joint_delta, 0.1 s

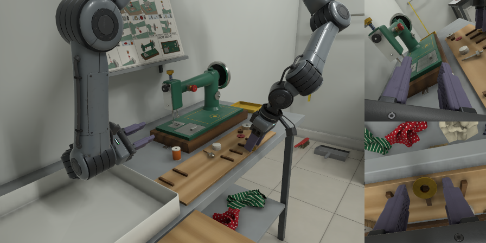R joints -36 6 -76 76 64 -24 20, -28 9 29, 42 2 -91, -4 100 0, 47. L joints 2 51 -84 49 61 93 -156, 154 328 145, 1 -100 0, -72 -1 -69, 38. Torso joints 611. Base. Camera -427 745 449, 66 -66 -36, -72 -69 -7

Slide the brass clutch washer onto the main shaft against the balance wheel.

R503498504490492501507500 B500500500
